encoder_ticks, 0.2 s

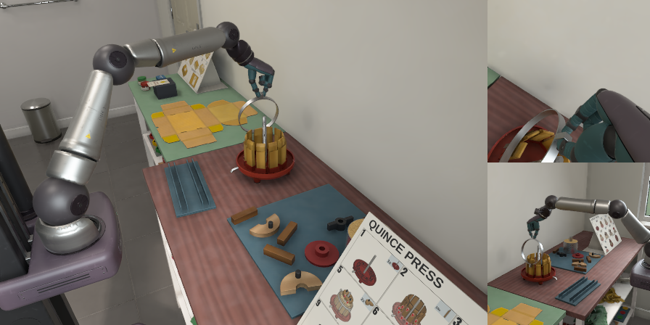R joints -44 48 -40 48 16 57 21, 698 293 286, 0 0 -100, 100 -2 0, 0, tips 16 37 124, 16 57 125, 6 45 63, -10 43 56, -22 42 51. Torso joints 656. Base. Camera 222 -763 736, 30 79 -53, 92 -38 -5
1545,2595,1594,2589,2235,2693,2284,0,16,37,124,16,57,125,6,45,63,-10,43,56,-22,42,51,656,0,0,2048

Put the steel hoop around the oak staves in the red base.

1566,2548,1608,2707,2239,2613,2221,0,17,51,119,18,45,121,6,45,63,-10,43,55,-21,41,51,656,0,0,2048
